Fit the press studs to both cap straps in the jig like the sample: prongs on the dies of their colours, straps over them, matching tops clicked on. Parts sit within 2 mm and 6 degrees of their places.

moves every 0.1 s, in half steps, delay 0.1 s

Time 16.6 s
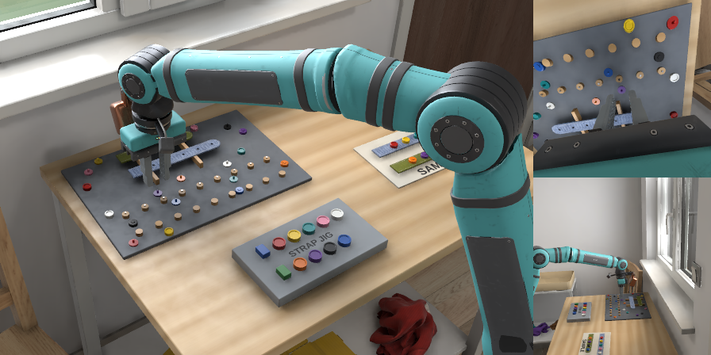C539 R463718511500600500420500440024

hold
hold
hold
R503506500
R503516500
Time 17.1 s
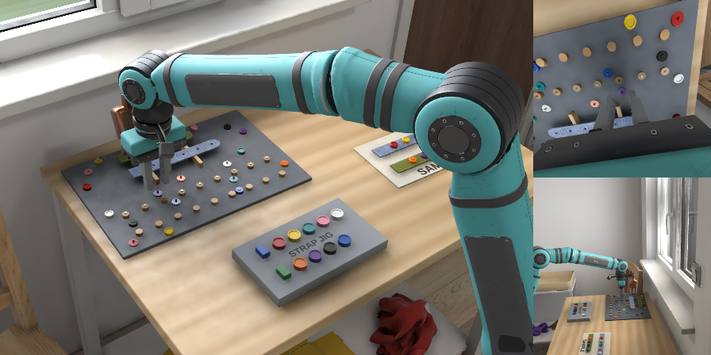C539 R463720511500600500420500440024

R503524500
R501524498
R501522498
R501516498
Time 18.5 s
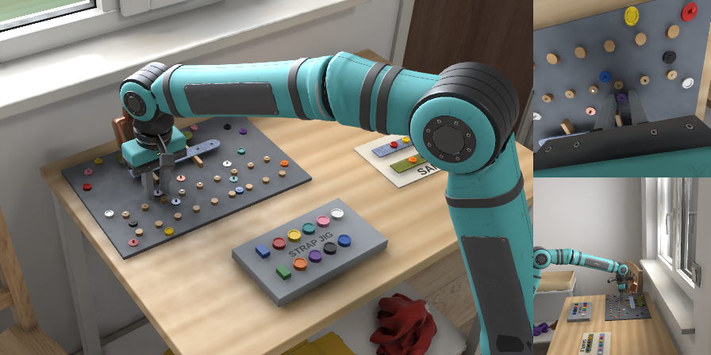C539 R463725511500600500420500440015

hold
R501496498
R501486498
R501472498
R507450498
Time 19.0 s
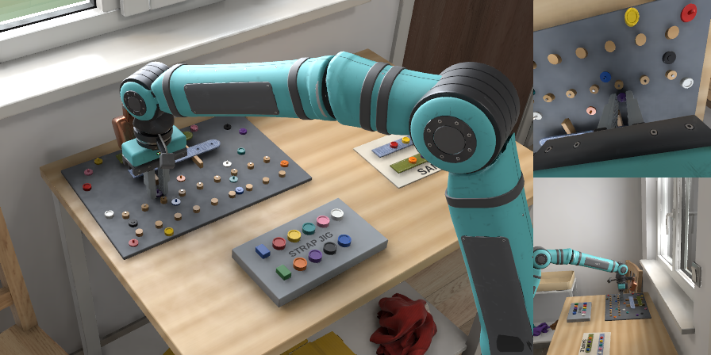C539 R463724511500600500420500440015

R515434494
R538424479
R563422462
R591436445
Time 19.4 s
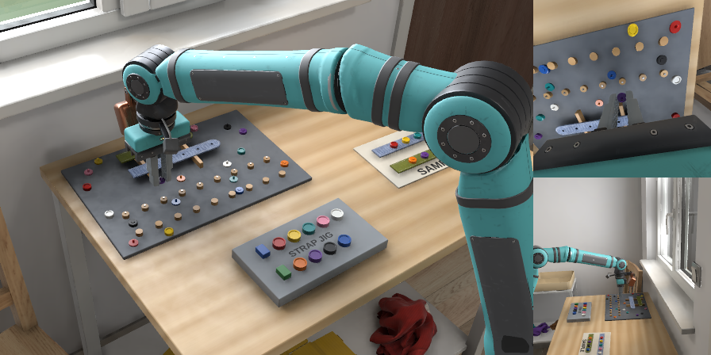C539 R468713509500600500420500440015

R609454437
R619474431
R623486429
R624494428
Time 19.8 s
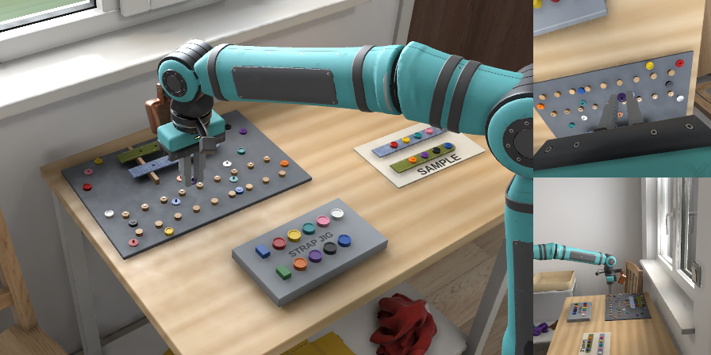C539 R486707498499600500420500440015

R624496428
R624498428
R623498429
R624500428
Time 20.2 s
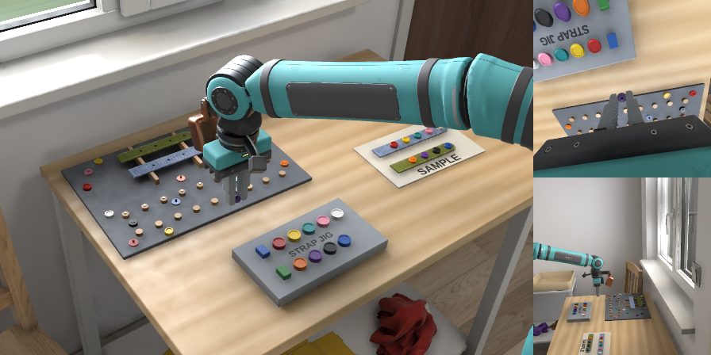C539 R507707486499600500420500440015

R621502428
R617506430
R611512435
R596520444
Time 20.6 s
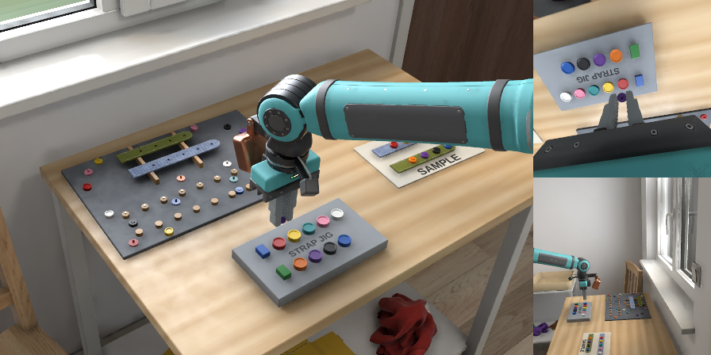C539 R526708474499600500420500440015

R576526455
R550528470
R528526483
R513516492
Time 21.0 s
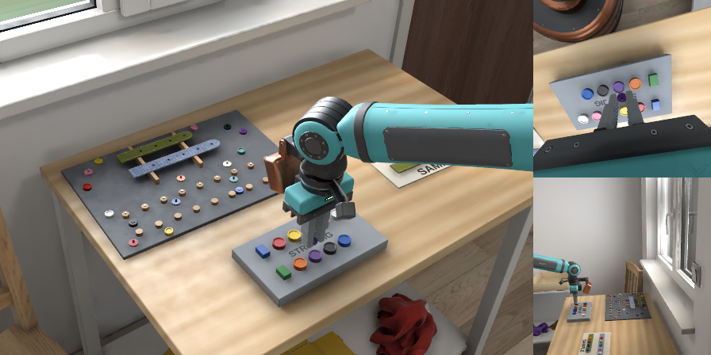C539 R536713468500600500420500440015

hold
hold
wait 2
R502504504
R504512505
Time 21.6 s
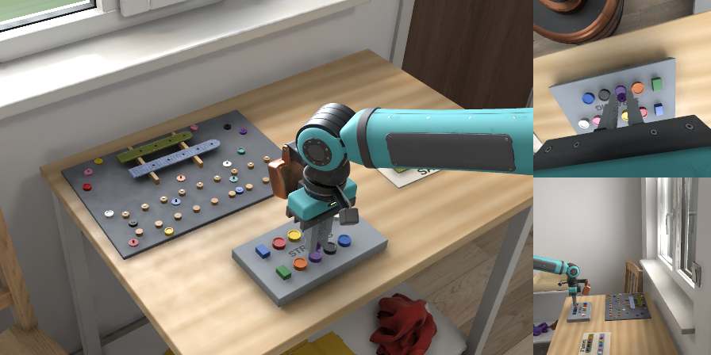C539 R537714468500600500420500440015

R504520505
R503522502
R502520501
R500516500
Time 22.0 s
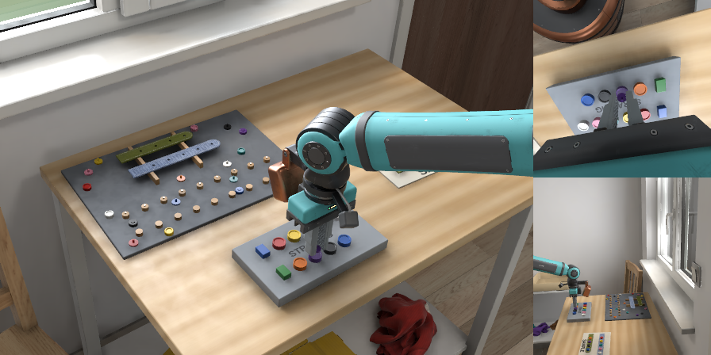C539 R537717469500600500420500440015

R501510498
R501504498
hold
hold
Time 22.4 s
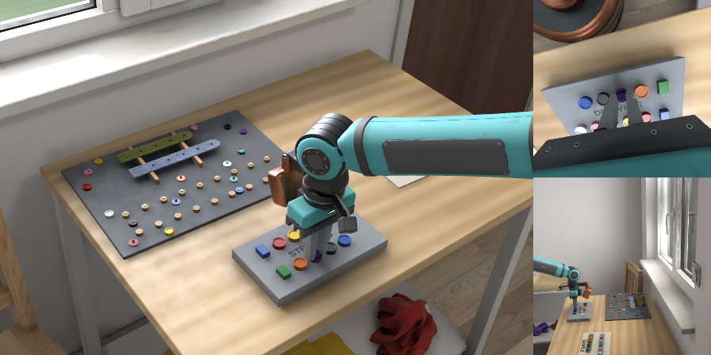C539 R537719469500600500420500440015

R501498498500500500510
R501498498500500500507
R501496498
R503488500
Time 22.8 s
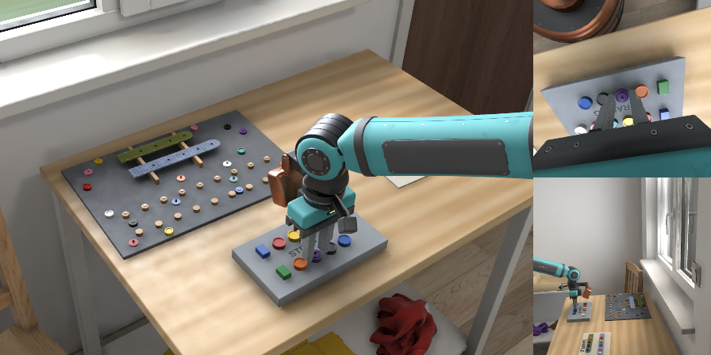C539 R537719469500600500420500440022

R502476501
R497460508
R490446517
R471444543500502500500
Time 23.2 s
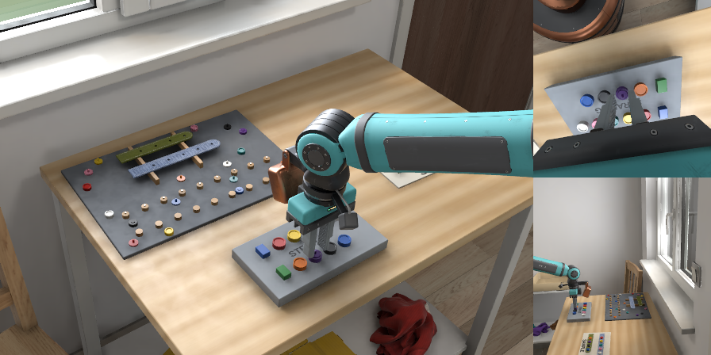C539 R537715469500600500420500440022

R455452567500506500500
R439466589500512500500
R433478599500518500503
R429488604500520500500
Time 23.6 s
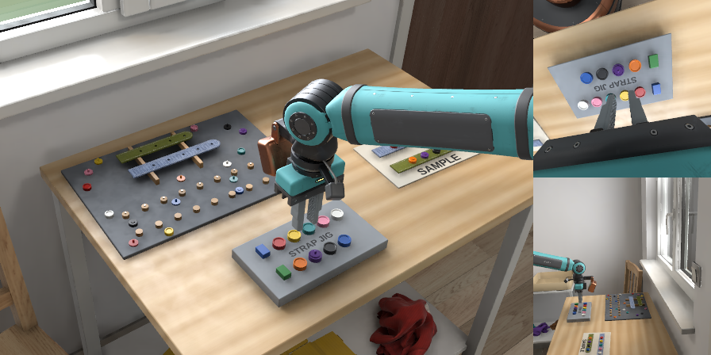C539 R529708480500600500417500444022

R430494605500520500500
R430498605502520501500
R430500605502520501500
R429506605502522501500
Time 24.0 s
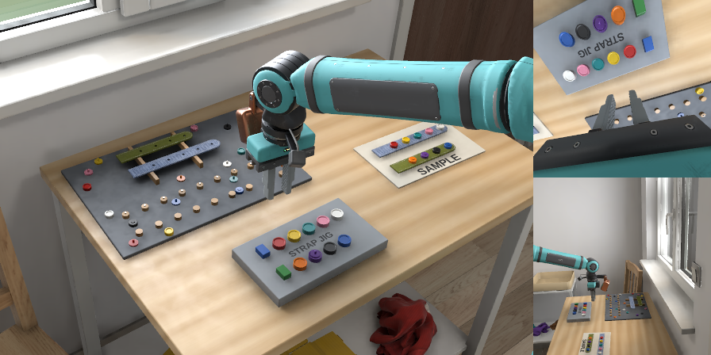C539 R519707496500600499412500452025

R430512604500522500500
R432524599500522500500
R440532590502520501500
R453542572502520501500
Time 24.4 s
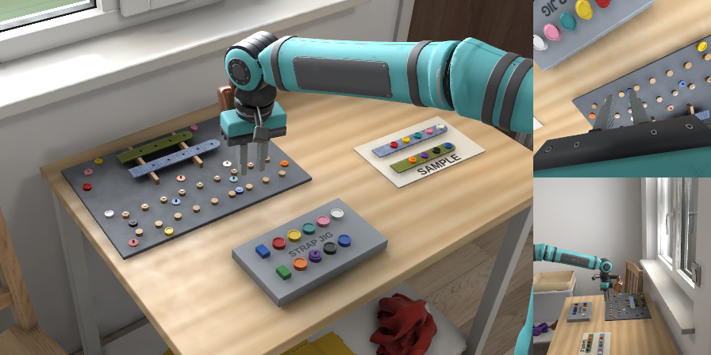C539 R505710515500600499406500465025

R467546550502520501500
R481542527502518501500
R492532512502514501500
R497518503
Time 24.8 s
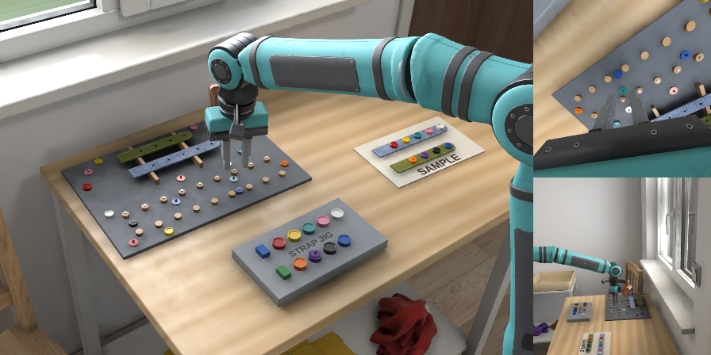C539 R500717524500600500403500476025

hold
hold
hold
hold
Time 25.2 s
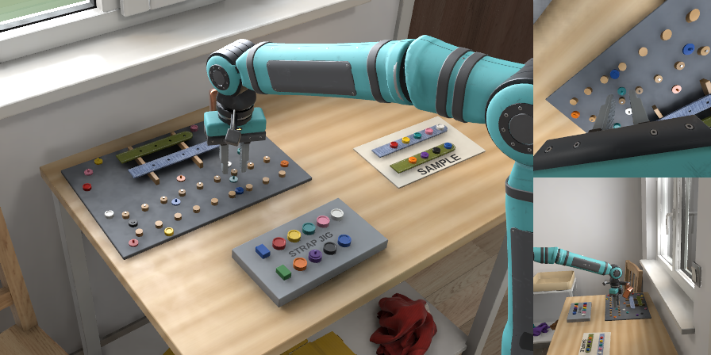C539 R499719524500600500402500478025

R502506498500504500497
R502516498500508500500
R502524498
R500526498
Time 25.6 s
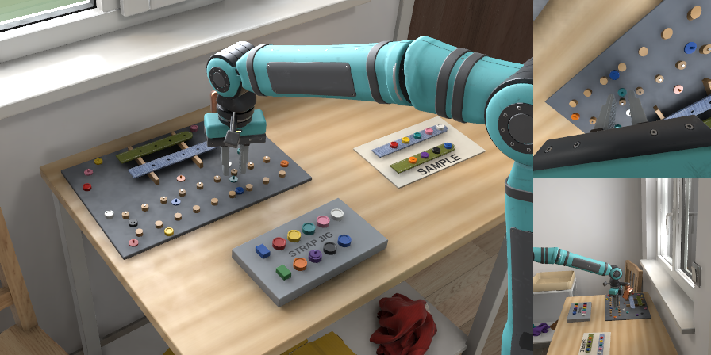C539 R499722524500600500402500481022

R500524498
R500518498
hold
hold
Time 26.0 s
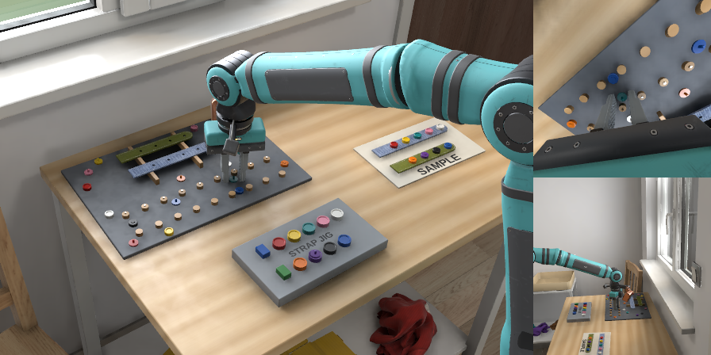C539 R499725524500600500402500482022

hold
hold
R502498500500500500478
hold
hold
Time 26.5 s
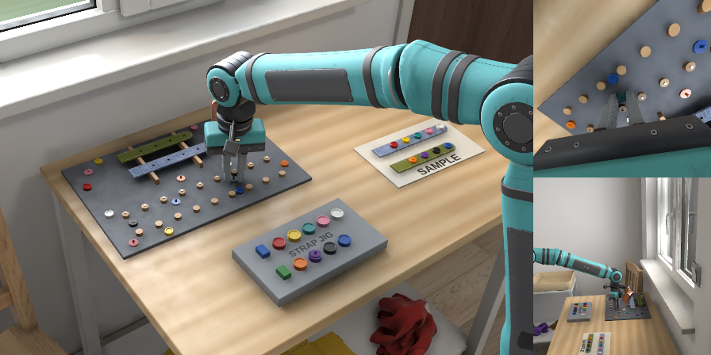C539 R499725524500600500402500482015

R500498498
R500492498
R500480498
R503462496
R507440493
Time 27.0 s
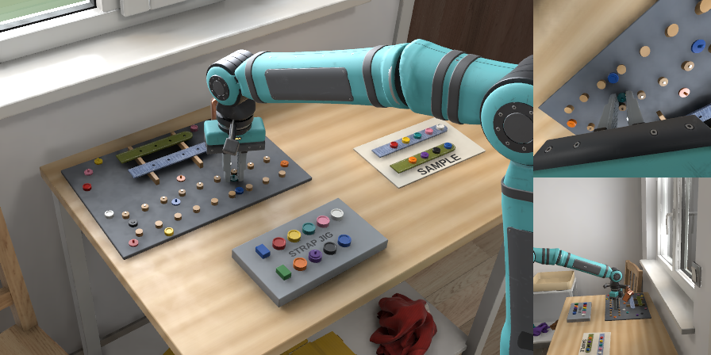C539 R499724524500600500402500482015

R521426477500498500500
R543418455500492500500
R566428429500486500500
R584446409500478500500
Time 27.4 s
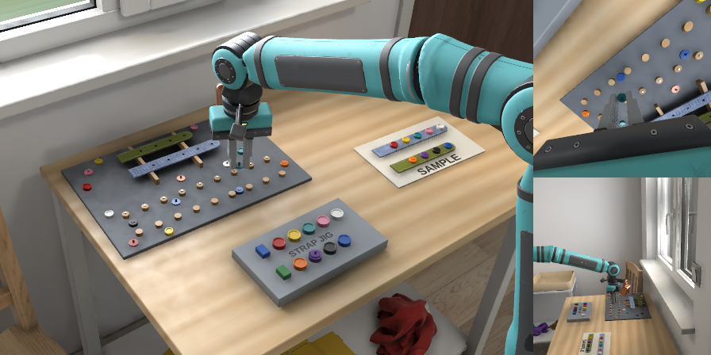C539 R503712520500600500402500479015

R595468398500472500500
R598484393498470500500
R599496394498468499500
R596506398498468499500
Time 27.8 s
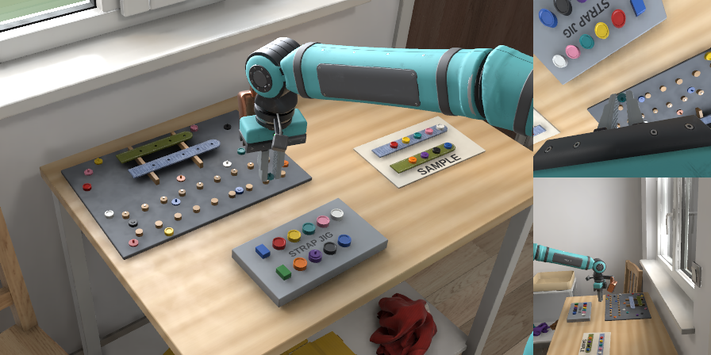C539 R521707501499600500407500462015

R584516409500468500500
R570524425500470500500
R551528445500472500500
R532528465498476499500
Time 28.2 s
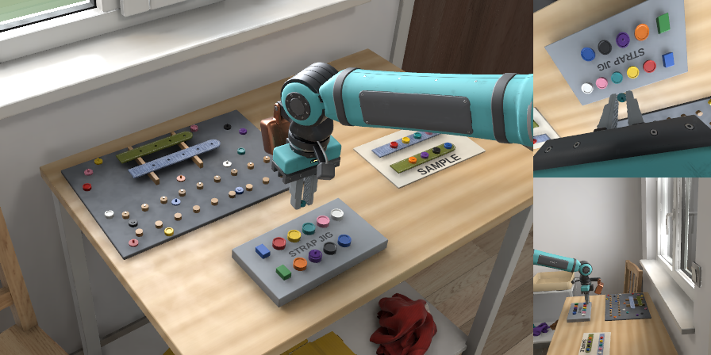C539 R533711488499600500416500446015

R516522482500484500500
hold
hold
R503498500500498500500
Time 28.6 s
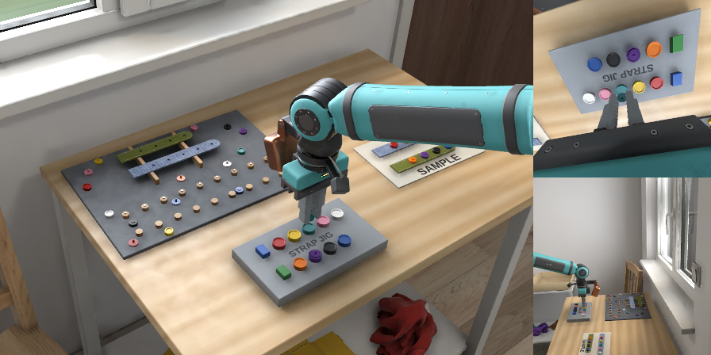C539 R535714486500600500420500441015

hold
hold
R501506498
R501512498
R501520498
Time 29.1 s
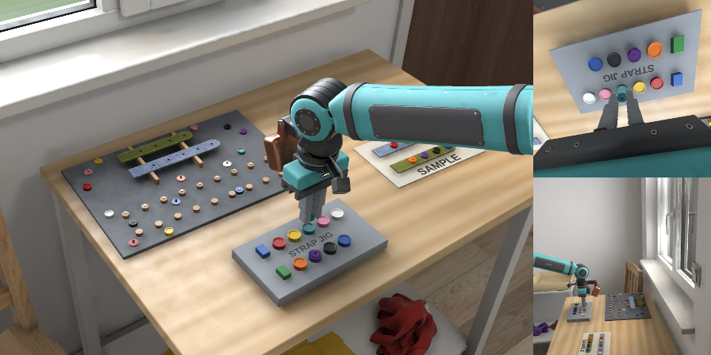C539 R535714486500600500420500440015

R500522500
R500522500
R500518500
hold
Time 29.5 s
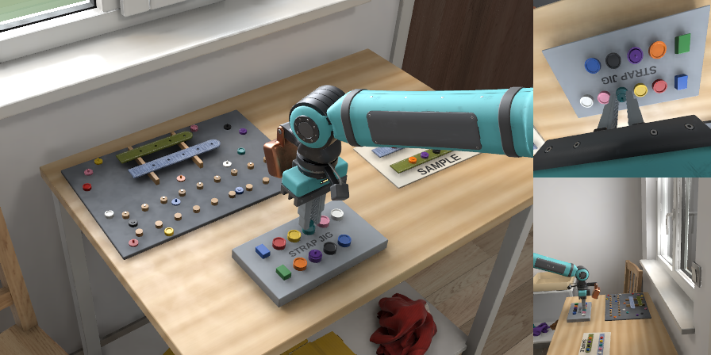C539 R535718486500600500420500440015

hold
hold
hold
R503498500500500500510
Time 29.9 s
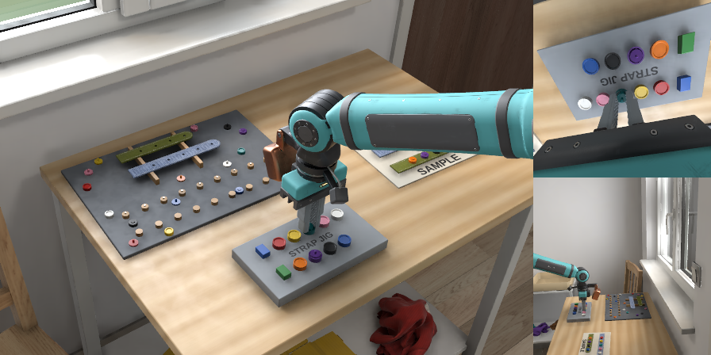C539 R535719486500600500420500440015

R503498500500500500507
hold
R501498498
R501492498
R501482498
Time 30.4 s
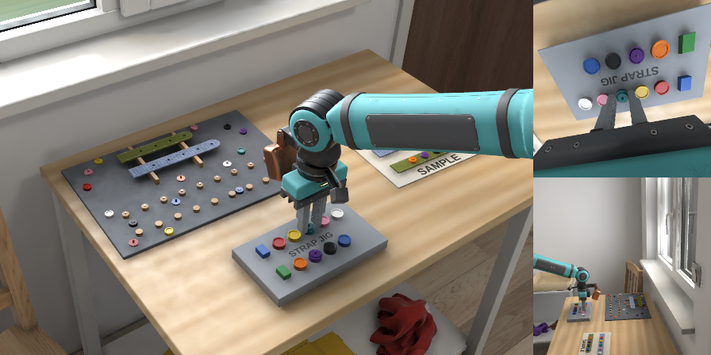C539 R535719486500600500420500440022

R498464503
R490448513
R474442535
R452448561
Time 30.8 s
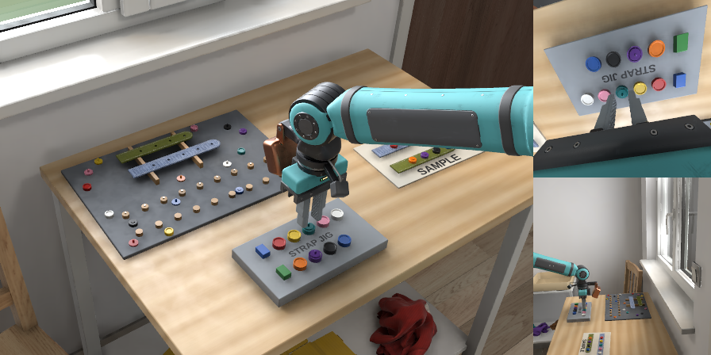C539 R534714487500600500420500440022

R432462587
R419474602
R416486609500500500503
R414492611
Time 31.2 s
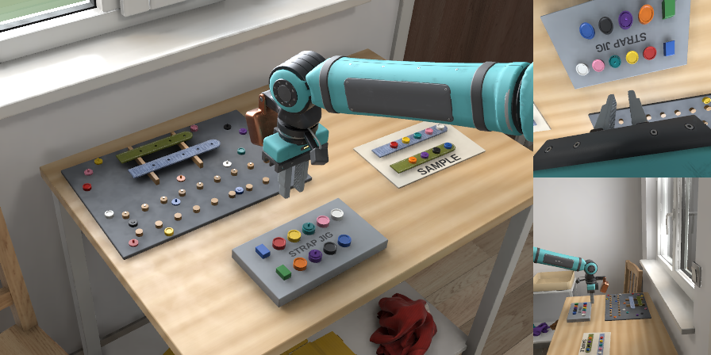C539 R525708499500600500420500440022

R413500612
R413506610
R416516609
R420526603
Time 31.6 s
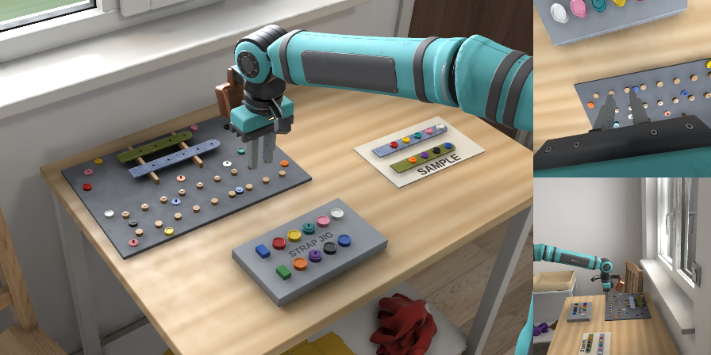C539 R508708520500600499420500440025

R432538587
R448546566
R466546542
R483540522
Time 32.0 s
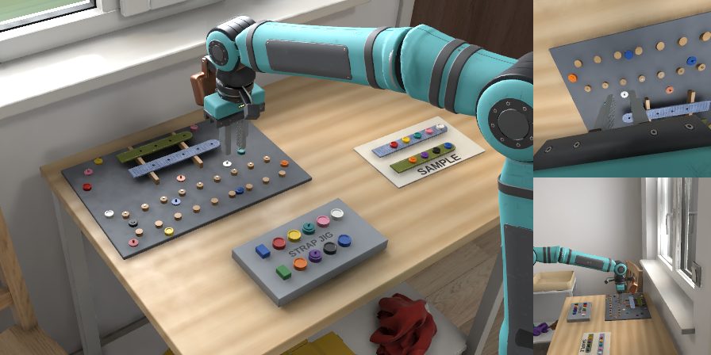C539 R497714534500600499420500440025

R494528508
R499514502
hold
hold
